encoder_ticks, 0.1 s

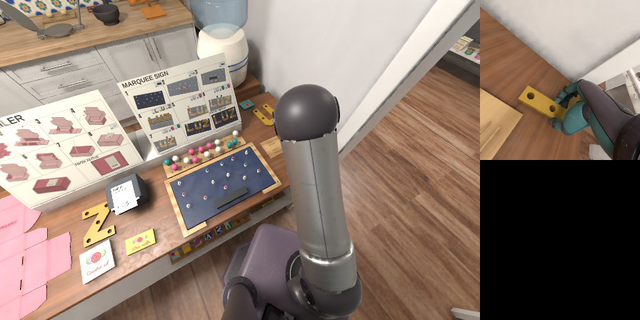R joints -46 46 -29 108 -50 15 108, 541 113 14, 1 1 -100, 84 -54 0, 28, tips 15 22 124, 24 65 125, 7 66 125, -10 43 56, -22 42 51. Torso joints 688. Base. Camera 2 185 718, 46 23 -86, 44 -90 0
1525,2569,1720,3281,1482,2217,3277,28,15,22,124,24,65,125,7,66,125,-10,43,56,-22,42,51,688,0,0,2048

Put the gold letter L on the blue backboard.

1565,2507,1778,3291,1437,2274,3280,14,18,49,116,22,53,121,6,55,121,-10,43,56,-21,41,51,688,0,0,2048
